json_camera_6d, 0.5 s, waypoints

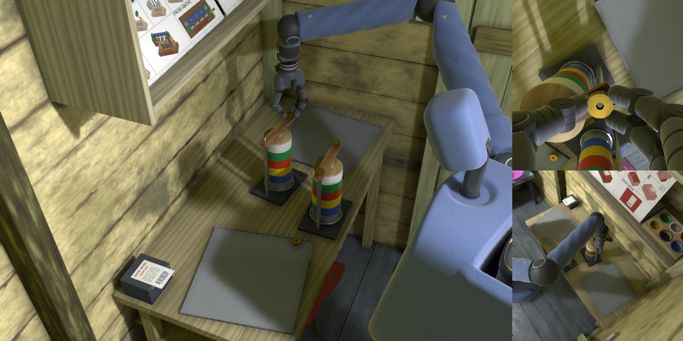R 116 -208 1991, 4 76 65, 92 -29 28, 19, tips 0 -22 176, 15 20 178, -15 20 178. Base. Camera 1432, -5 -76 -65
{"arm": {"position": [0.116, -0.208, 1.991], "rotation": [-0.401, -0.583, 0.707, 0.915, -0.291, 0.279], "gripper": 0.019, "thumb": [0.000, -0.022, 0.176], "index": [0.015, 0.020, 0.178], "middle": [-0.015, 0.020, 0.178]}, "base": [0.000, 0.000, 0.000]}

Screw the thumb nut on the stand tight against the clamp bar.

{"arm": {"position": [0.117, -0.209, 1.992], "rotation": [0.247, -0.641, 0.727, 0.968, 0.129, -0.215], "gripper": 0.004, "thumb": [0.000, -0.013, 0.174], "index": [0.015, 0.014, 0.176], "middle": [-0.015, 0.013, 0.176]}, "base": [0.000, 0.000, 0.000]}
